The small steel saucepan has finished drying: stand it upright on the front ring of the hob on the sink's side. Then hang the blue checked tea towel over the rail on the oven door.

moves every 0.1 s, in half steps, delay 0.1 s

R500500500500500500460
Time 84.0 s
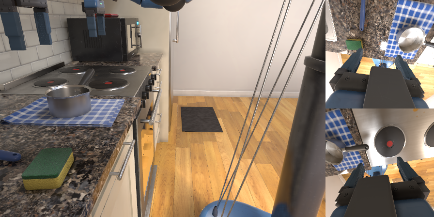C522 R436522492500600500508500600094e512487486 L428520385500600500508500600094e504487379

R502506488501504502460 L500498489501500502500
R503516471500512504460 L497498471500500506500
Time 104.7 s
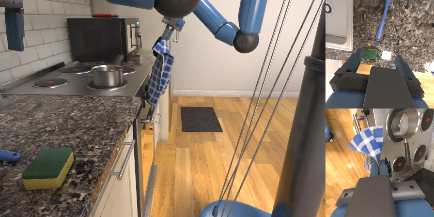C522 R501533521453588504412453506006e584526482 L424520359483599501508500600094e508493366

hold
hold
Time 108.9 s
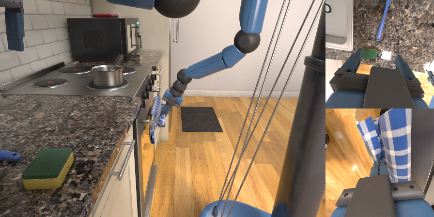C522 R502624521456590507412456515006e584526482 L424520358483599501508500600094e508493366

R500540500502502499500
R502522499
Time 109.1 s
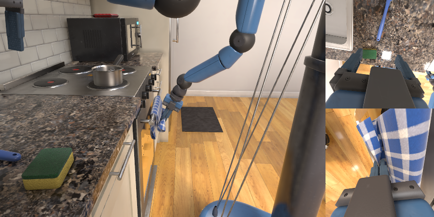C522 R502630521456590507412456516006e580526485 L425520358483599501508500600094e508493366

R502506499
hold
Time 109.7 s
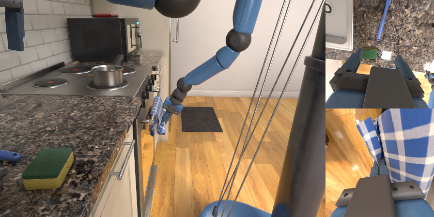C522 R502633521457590508412456516006e577525486 L425520358483599501508500600094e508493366

hold
hold
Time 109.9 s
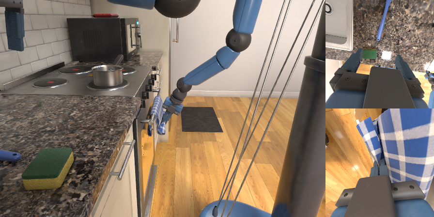C522 R502633521457590508412456516006e577525486 L425520358483599501508500600094e508493366

hold
hold
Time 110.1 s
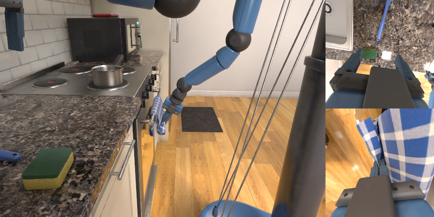C522 R502633521457590508412456516006e577525486 L425520358483599501508500600094e508493366

hold
hold
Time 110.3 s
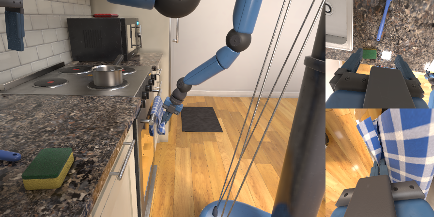C522 R502633521457590508412456516006e577525486 L425520358483599501508500600094e508493366

hold
hold
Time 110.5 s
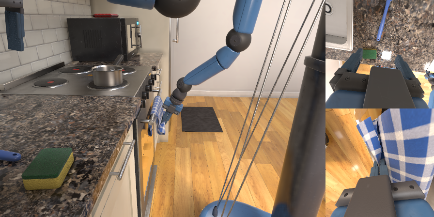C522 R502633521457590508412456516006e577525486 L425520358483599501508500600094e508493366

hold
hold
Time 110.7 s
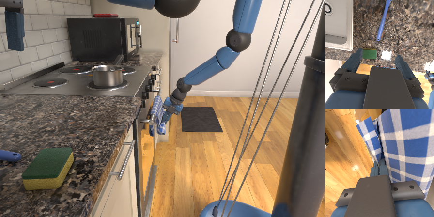C522 R502633521457590508412456516006e577525486 L425520358483599501508500600094e508493366

R500500500500500500532
hold
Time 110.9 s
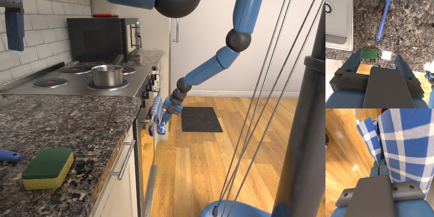C522 R502633521457590508412456516006e577525486 L425520358483599501508500600094e508493366

hold
hold
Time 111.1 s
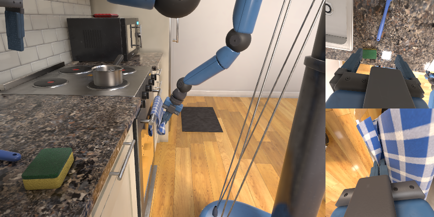C522 R502633521457590508412456516006e577525486 L425520358483599501508500600094e508493366

hold
hold
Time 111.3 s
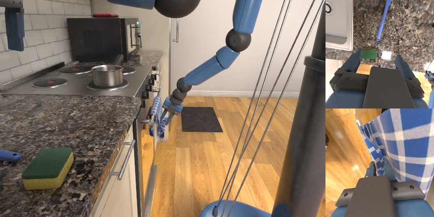C522 R502633521457590508412456516033e577525486 L425520358483599501508500600094e508493366

R504494500
R516482498
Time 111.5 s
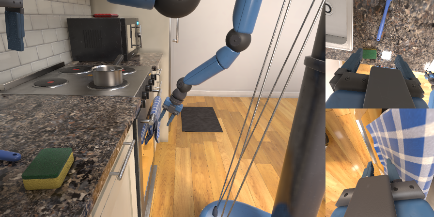C522 R502633521457590508412456516038e577525486 L425520358483599501508500600094e508493366

R531470496
R541460495
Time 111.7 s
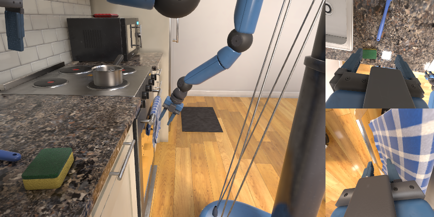C522 R504631521457590508412456516038e580526485 L424520358483599501508500600094e508493366

R545450495500500500540
R544438497500500500540
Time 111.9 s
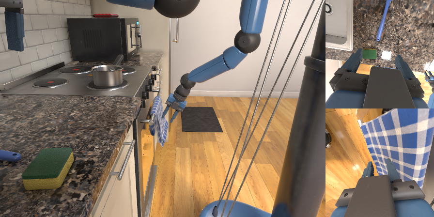C522 R508627521457590508412456516038e587526481 L424520359483599501508500600094e508493366

R536426505500500500540
R524418512500500500540
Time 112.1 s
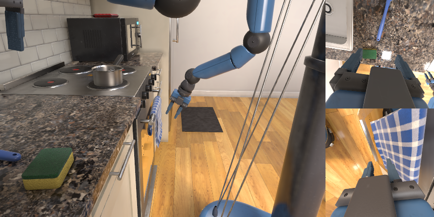C522 R513620520457590508412456516038e594526476 L425520358483599501508500600094e508493366

R511440513500500500540
R503474507500500500540
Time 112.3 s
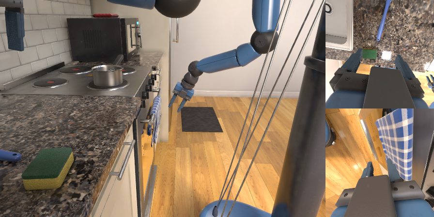C522 R516611522457590508412456516048e598525471 L425520358483599501508500600094e508493366

R501496502500500500531
hold
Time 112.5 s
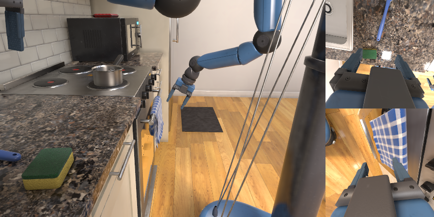C522 R517608522457590508412456516077e599525470 L425520358483599501508500600094e508493366

R500500500
hold
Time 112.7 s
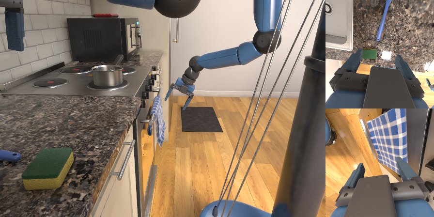C522 R517608522457590508412456516094e599524470 L424520358483599501508500600094e508493366

hold
hold
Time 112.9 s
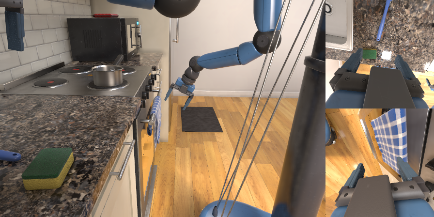C522 R517608522457590508412456516094e599524470 L425520358483599501508500600094e508493366

hold
hold
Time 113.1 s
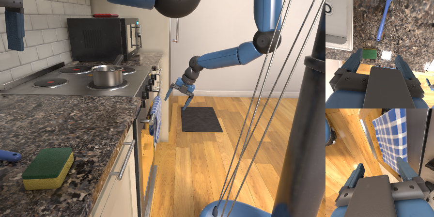C522 R517608522457590508412456516094e599524470 L425520358483599501508500600094e508493366

hold
hold
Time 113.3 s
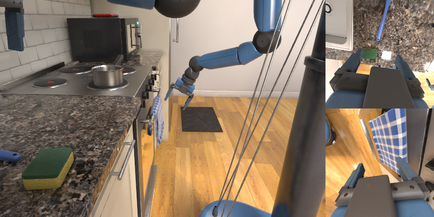C522 R517608522457590508412456516094e599524470 L425520358483599501508500600094e508493366

hold
hold
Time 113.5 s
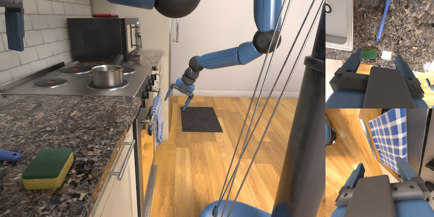C522 R517608522457590508412456516094e599524470 L425520358483599501508500600094e508493366

hold
hold
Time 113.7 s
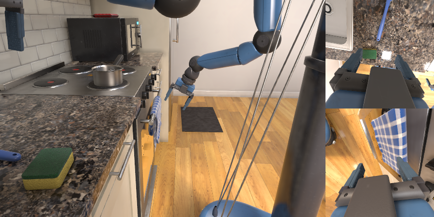C522 R517608522457590508412456516094e599524470 L425520358483599501508500600094e508493366

hold
hold
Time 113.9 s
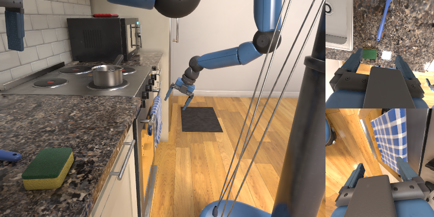C522 R517608522457590508412456516094e599524470 L425520358483599501508500600094e508493366

hold
hold
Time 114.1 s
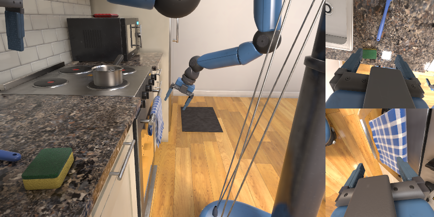C522 R517608522457590508412456516094e599524470 L425520358483599501508500600094e508493366

hold
hold
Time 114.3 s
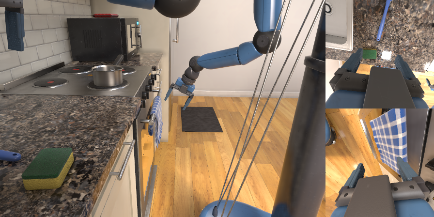C522 R517608522457590508412456516094e599524470 L425520358483599501508500600094e508493366

hold
hold
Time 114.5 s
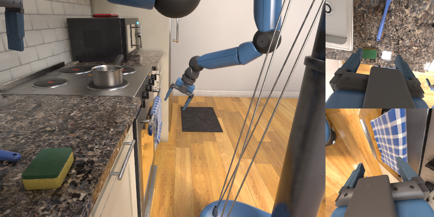C522 R517608522457590508412456516094e599524470 L425520358483599501508500600094e508493366

hold
hold
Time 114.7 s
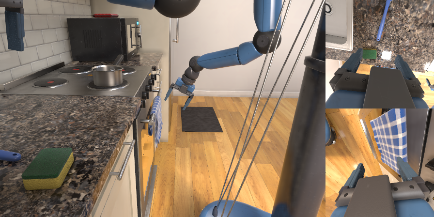C522 R517608522457590508412456516094e599524470 L425520358483599501508500600094e508493366

R500498500
R502486506498500494500
R506472515497500488500
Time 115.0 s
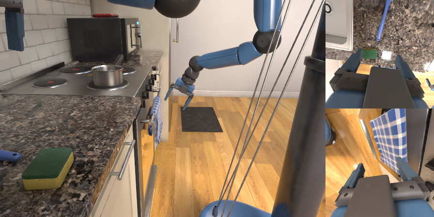C522 R517608522457590508411457516094e599524470 L425520358483599501508500600094e508493366

R510456524497500482500
R511442528495500476500
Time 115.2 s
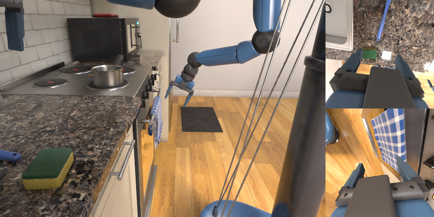C522 R518604524462592507409462517094e598525471 L425520358483599501508500600094e508493366

R512438530495500476500
R511442528495500476500
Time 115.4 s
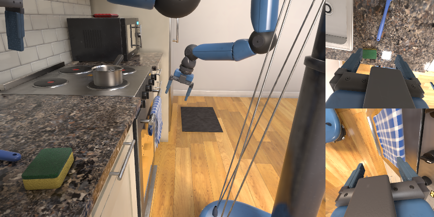C522 R519597528471596505406470518094e596525473 L425520358483599501508500600094e508493366

R509456522497498482500
R506470515497498488500
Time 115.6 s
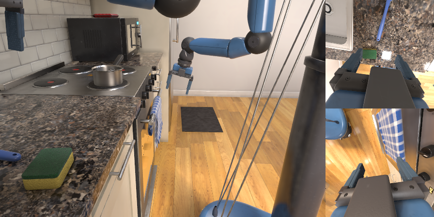C522 R520591531479598504404478518094e593526475 L425520358483599501508500600094e508493366

R505484507
R501494504499500498500
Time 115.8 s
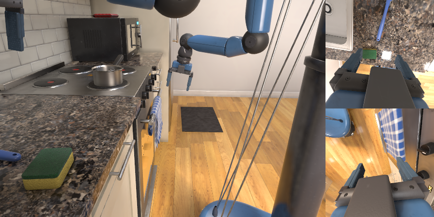C522 R521588532482598503403482517094e591526477 L424520358483599501508500600094e508493366

R500500500
hold
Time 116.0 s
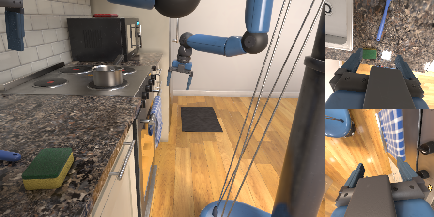C522 R521588532483598503403483518094e590526477 L425520358483599501508500600094e508493366

hold
hold
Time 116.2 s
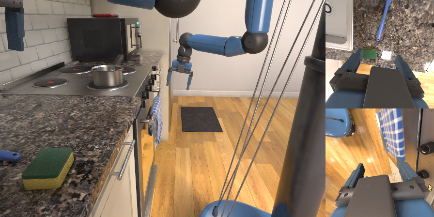C522 R521588532483598503403483517094e590526477 L425520358483599501508500600094e508493366

hold
hold
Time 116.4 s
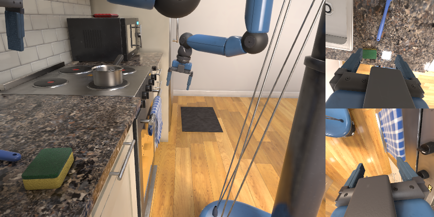C522 R521588532483598502403483517094e590526477 L425520358483599501508500600094e508493366

hold
hold
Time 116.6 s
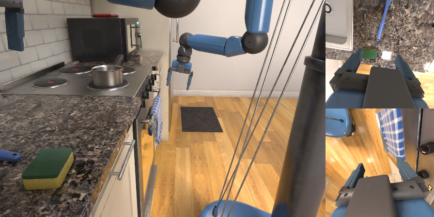C522 R521588532483598502403483517094e590526477 L425520358483599501508500600094e508493366

hold
